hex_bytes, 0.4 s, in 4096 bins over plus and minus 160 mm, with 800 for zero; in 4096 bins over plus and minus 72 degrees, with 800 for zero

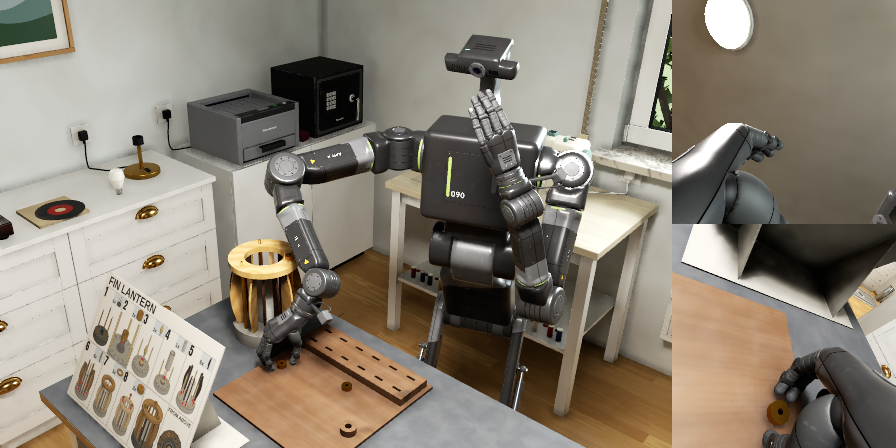R -132 1021 1326, 0 100 0, -96 0 -27, 37, tips 15 21 124, 24 72 125, 6 73 125, -10 40 66, -21 39 60. L 327 432 1432, -34 -53 78, 22 76 61, 96, tips 15 12 123, 21 -106 124, 4 -106 125, -13 -107 122, -28 -104 102. Base. Camera 1885, 0 44 90, 100 0 0

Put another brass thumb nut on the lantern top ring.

800800800800800800BA47FC8498088007CA8008007B3801800800800800800800800800800800800800000800800800800800800800800800800800800800800800800800800
